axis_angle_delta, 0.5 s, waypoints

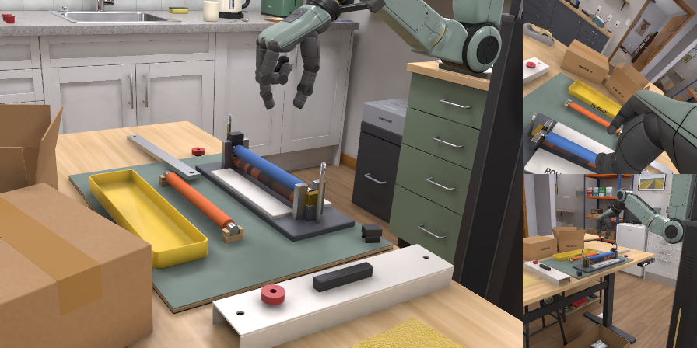R 489 138 194, 3 3 -100, 97 25 4, 22, tips 20 28 148, 20 85 150, 8 52 89, -13 49 79. Base. Camera 714 1079 421, -19 -91 -36, -98 18 5

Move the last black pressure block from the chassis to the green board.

position: 5.8 -9.7 -3.2; rotation: -0.12 -0.03 0.99 6.4; gripper: 2.2; thumb: 0.0 0.0 0.0; index: 0.0 0.0 0.0; middle: 0.0 0.0 0.0; ring: 0.0 0.0 -0.1
base: 0.0 0.0 0.0
